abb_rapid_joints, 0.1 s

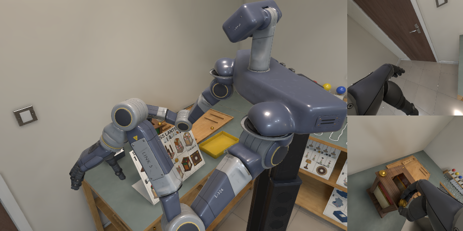R joints 31 44 -19 57 -23 -108 99, 486 -490 212, 0 0 -100, -53 -85 0, 18, tips 15 29 124, 24 62 125, 6 62 125, -10 43 56, -22 42 51. L joints 28 69 -32 98 36 -115 25, 536 210 504, 0 0 -100, -100 0 0, 96, tips 15 12 123, 21 -106 124, 4 -106 125, -13 -107 122, -28 -104 102. Torso joints 722. Base. Camera 338 689 963, -3 -87 -49, -100 6 -4
T_ROB_R: MoveAbsJ [30.9,44.4,-19.4,56.5,-23.4,-107.5,98.8], vmax, fine, tool0;
T_ROB_R: g_MoveTo 18.0;
T_ROB_R: Set_thumb [15.3,28.9,124.4];
T_ROB_R: Set_index [23.5,61.7,125.2];
T_ROB_R: Set_middle [5.8,62.1,124.8];
T_ROB_R: Set_ring [-10.2,43.0,55.6];
T_ROB_R: Set_little [-22.0,41.9,50.8];
T_ROB_L: MoveAbsJ [28.1,68.8,-32.1,98.2,36.1,-115.2,25.0], vmax, fine, tool0;
T_ROB_L: g_MoveTo 96.0;
T_ROB_L: Set_thumb [15.0,12.0,123.1];
T_ROB_L: Set_index [21.1,-105.7,124.2];
T_ROB_L: Set_middle [4.0,-106.2,125.3];
T_ROB_L: Set_ring [-12.5,-106.9,121.6];
T_ROB_L: Set_little [-28.1,-104.4,102.2];
Set_torso [721.5];
Set_base [0.0,0.0,0.0];

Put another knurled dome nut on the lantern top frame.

T_ROB_R: MoveAbsJ [29.2,47.2,-17.2,51.3,-23.2,-109.5,105.0], vmax, fine, tool0;
T_ROB_R: g_MoveTo 3.1;
T_ROB_R: Set_thumb [17.3,39.0,122.1];
T_ROB_R: Set_index [22.5,56.0,123.5];
T_ROB_R: Set_middle [6.5,58.3,123.5];
T_ROB_R: Set_ring [-10.6,42.4,56.1];
T_ROB_R: Set_little [-21.6,41.9,50.8];
T_ROB_L: MoveAbsJ [28.1,68.8,-32.0,98.2,36.1,-115.2,25.1], vmax, fine, tool0;
Set_base [0.0,-0.1,0.0];
